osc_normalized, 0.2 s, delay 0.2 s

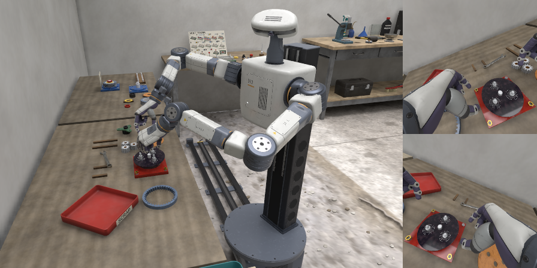R 542 -267 133, 11 32 -94, 94 -34 0, 29, tips 15 16 124, 15 77 126, 6 44 74, -10 40 66, -21 39 60. L 603 -97 133, -11 -32 -94, -94 34 0, 29, tips 15 -16 125, 15 -77 125, 6 -44 74, -10 -40 66, -21 -39 60. Base. Camera 1007 895 705, -49 -75 -44, -83 55 -1

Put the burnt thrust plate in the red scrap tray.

[0.015, 0.043, -0.131, -0.055, 0.027, 0.000, 0.42, 0.000, 0.000, 0.000, 0.000, 0.000, 0.000, 0.000, 0.000, 0.000, 0.000, 0.000, 0.000, 0.000, 0.000, 0.000, -0.018, -0.054, -0.154, -0.051, 0.016, -0.001, 0.42, 0.000, 0.000, 0.000, 0.000, 0.000, 0.000, 0.000, 0.000, 0.000, 0.000, 0.000, 0.000, 0.000, 0.000, 0.000, 0.000, 0.000, 0.000]
